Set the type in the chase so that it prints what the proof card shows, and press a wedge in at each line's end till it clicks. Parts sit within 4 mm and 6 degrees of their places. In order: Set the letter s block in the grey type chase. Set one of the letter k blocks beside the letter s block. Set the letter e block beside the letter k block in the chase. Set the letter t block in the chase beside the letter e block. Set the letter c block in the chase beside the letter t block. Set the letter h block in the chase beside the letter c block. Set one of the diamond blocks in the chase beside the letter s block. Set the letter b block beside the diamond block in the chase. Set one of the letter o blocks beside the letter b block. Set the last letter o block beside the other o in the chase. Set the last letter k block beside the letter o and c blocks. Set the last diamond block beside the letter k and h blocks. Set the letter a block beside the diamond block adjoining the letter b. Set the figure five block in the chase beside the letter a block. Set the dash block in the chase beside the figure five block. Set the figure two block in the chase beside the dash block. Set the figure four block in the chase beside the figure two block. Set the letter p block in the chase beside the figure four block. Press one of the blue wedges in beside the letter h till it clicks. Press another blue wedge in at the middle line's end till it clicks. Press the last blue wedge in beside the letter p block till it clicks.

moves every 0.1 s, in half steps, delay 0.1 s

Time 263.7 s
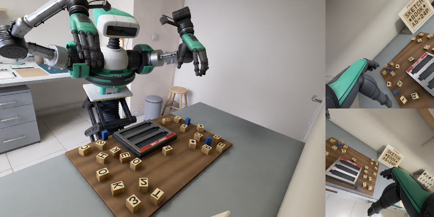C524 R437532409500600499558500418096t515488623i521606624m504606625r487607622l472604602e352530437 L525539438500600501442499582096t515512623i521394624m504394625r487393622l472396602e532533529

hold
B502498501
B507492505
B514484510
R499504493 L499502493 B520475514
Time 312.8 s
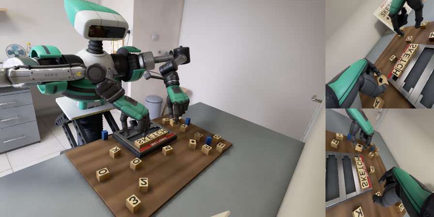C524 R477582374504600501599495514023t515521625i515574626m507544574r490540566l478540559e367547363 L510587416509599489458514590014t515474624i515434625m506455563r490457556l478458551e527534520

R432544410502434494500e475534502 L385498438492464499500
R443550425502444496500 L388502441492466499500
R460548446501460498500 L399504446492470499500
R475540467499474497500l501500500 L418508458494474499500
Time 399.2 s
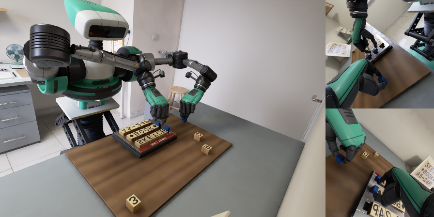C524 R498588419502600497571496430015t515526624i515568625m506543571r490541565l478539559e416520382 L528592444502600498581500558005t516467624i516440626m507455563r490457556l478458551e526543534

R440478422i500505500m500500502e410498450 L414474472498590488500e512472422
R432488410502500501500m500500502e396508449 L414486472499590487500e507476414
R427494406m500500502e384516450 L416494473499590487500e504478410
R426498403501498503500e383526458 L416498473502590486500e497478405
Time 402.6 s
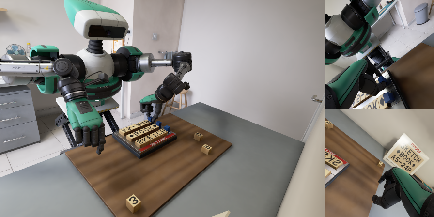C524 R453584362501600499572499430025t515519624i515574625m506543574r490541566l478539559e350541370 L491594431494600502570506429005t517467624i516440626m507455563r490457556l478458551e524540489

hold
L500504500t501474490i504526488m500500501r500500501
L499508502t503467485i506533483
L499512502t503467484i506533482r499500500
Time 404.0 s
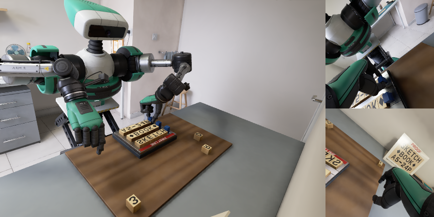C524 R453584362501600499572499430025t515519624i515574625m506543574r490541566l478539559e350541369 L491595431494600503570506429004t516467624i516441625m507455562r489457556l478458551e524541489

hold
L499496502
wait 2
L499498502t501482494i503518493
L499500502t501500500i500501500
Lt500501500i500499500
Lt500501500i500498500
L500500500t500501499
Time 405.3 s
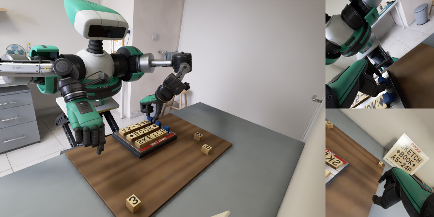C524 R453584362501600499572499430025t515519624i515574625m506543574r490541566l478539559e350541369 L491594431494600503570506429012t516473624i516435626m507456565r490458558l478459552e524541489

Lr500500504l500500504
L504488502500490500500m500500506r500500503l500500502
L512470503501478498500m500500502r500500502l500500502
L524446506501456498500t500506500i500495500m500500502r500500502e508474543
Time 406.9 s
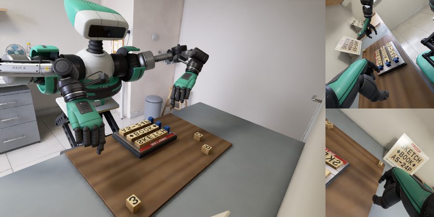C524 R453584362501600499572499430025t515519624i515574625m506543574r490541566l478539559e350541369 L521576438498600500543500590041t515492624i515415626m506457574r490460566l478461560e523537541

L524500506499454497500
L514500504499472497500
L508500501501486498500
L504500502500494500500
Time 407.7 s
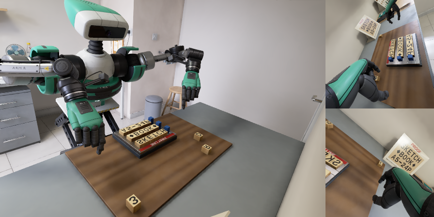C524 R453584362501600499572499430025t515519624i515574625m506543574r490541566l478539559e350541369 L526576439500600499514501599041t515492624i515415626m506457574r490460566l478461560e521538545

hold
hold
hold
hold
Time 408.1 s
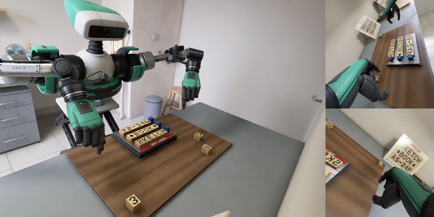C524 R453584362501600499572499430025t515519624i515574625m506543574r490541566l478539559e350541369 L526576439500600500514501599041t515492624i515415626m506457574r490460566l478461560e521538545

hold
hold
hold
hold
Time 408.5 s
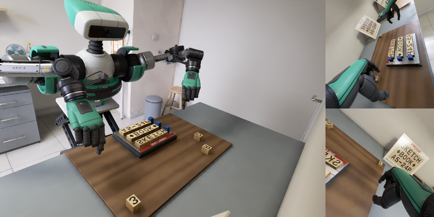C524 R453584362501600499572499430025t515519624i515574625m506543574r490541566l478539559e350541369 L526576439500600500514501599041t515492624i515415626m506457574r490460566l478461560e521538545

done
